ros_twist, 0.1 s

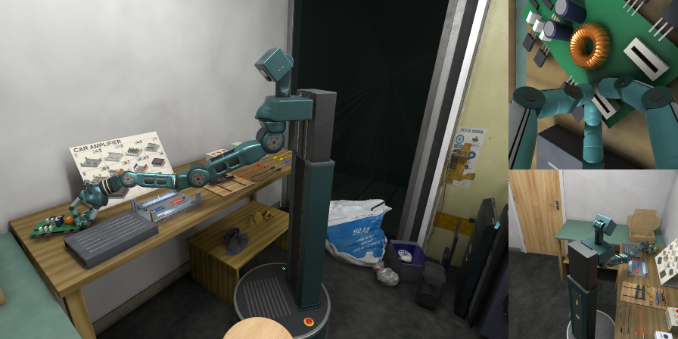R 854 62 878, 60 12 -79, -77 -16 -61, 8, tips 0 -8 148, 13 7 152, -13 7 152. Base. Camera 389 1072 1422, -20 -91 -35, -98 22 0

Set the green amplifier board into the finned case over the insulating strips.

twist: {linear: {x: 0.000, y: 0.000, z: 0.000}, angular: {x: 0.00, y: 0.00, z: 0.00}}
gripper: {position: 0.000}
thumb: {thumb_x: 0.000, thumb_y: -0.006, thumb_z: 0.009}
index: {index_x: 0.000, index_y: 0.000, index_z: 0.000}
middle: {middle_x: 0.000, middle_y: 0.000, middle_z: 0.000}
cmd_vel: {linear: {x: 0.000, y: 0.000}, angular: {z: 0.00}}
